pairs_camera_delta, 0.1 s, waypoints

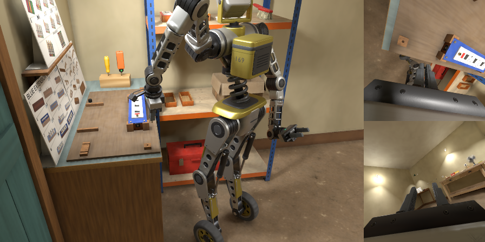R 614 57 1425, 43 -8 -90, -77 48 -41, 40. L -124 -18 1180, -9 72 69, -31 -68 66, 5. Base. Camera 1504, -1 -88 -47

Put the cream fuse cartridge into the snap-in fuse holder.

R: position x=+0 y=+0 z=+0 | L: position x=+0 y=-1 z=+2 rotation rx=+0.2 ry=-0.1 rz=-0.3 grip=-5 | base forward=+62 left=-4 turn_left=-7.8
